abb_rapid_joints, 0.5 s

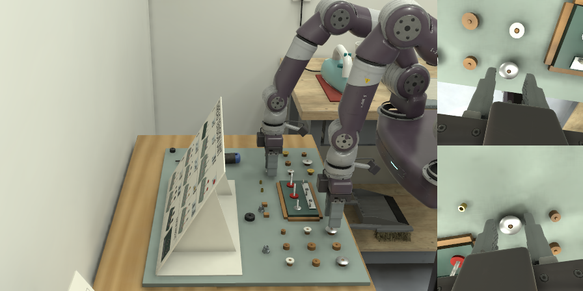R joints -7 27 36 91 0 26 7, 437 -143 33, 0 0 -100, 1 -100 0, 38. L joints -8 8 40 120 -1 12 9, 315 155 60, 1 0 -100, 0 -100 0, 38. Torso joints 699. Base. Camera 604 1219 781, -1 -90 -44, -100 1 0
T_ROB_R: MoveAbsJ [-7.0,26.8,36.3,91.0,-0.1,25.8,6.5], vmax, fine, tool0;
T_ROB_R: g_MoveTo 38.2;
T_ROB_L: MoveAbsJ [-7.9,7.6,40.5,119.6,-0.9,11.9,8.6], vmax, fine, tool0;
T_ROB_L: g_MoveTo 38.3;
Set_torso [699.4];
Set_base [0.0,0.0,0.0];

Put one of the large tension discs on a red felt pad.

T_ROB_R: MoveAbsJ [-6.9,26.7,36.4,91.0,0.2,25.7,6.2], vmax, fine, tool0;
T_ROB_R: g_MoveTo 23.4;
Set_base [0.0,-0.1,0.0];
